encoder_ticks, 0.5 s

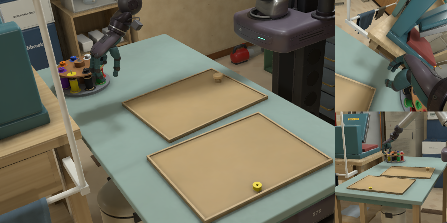R joints 15 41 9 92 0 11 -9, 658 -63 914, 0 0 -100, 100 -2 0, 29, tips 15 25 124, 24 69 125, 6 69 125, -10 41 66, -21 39 59. Torso joints 677. Base. Camera 1058 1156 1501, -38 -77 -51, -87 49 -10
2219,2514,2145,3090,2045,2172,1945,29,15,25,124,24,69,125,6,69,125,-10,41,66,-21,39,59,677,0,0,2048

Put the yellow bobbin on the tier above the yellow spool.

1834,2476,1897,3169,2079,2141,2163,30,15,24,124,24,69,125,6,69,125,-10,40,65,-21,39,59,677,0,0,2048
